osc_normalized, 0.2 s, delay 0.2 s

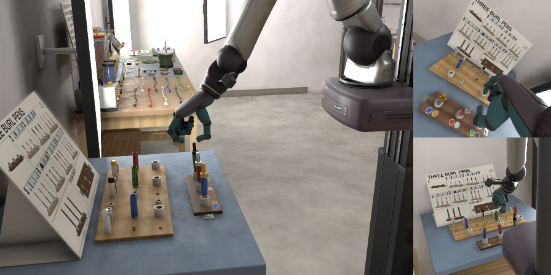R 520 43 143, 0 7 -100, 100 8 0, 17, tips 17 24 106, 17 69 108, 6 44 74, -10 41 66, -22 39 59. Base. Camera 542 1093 514, -6 -95 -32, -100 7 -1

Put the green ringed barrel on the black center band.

[0.000, 0.000, 0.000, 0.000, 0.000, 0.000, -0.73, -0.015, -0.136, 0.030, 0.019, 0.111, 0.022, 0.003, 0.274, 0.177, 0.000, 0.000, 0.000, 0.000, 0.000, 0.000, 0.000, 0.000, 0.000]
